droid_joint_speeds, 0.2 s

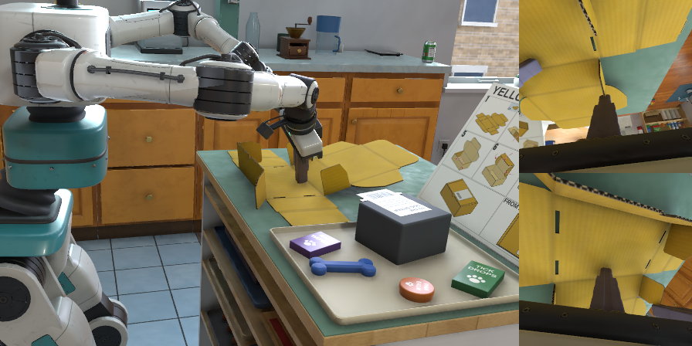R joints 91 31 -99 86 -82 51 -136, 571 -37 18, 23 46 -86, -18 88 43, 0. L joints 102 25 -107 99 -126 70 -91, 619 91 82, 69 3 -73, -5 100 -1, 0. Torso joints 336. Base. Camera 187 -1207 433, 22 92 -32, 97 -22 6

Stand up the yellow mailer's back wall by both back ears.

[0.00, 0.00, 0.00, -0.01, 0.00, 0.00, 0.00, 1.00, 0.06, 0.08, -0.04, 0.46, -0.28, 0.21, 0.39, 1.00, 0.000, 0.000, 0.000, 0.00]
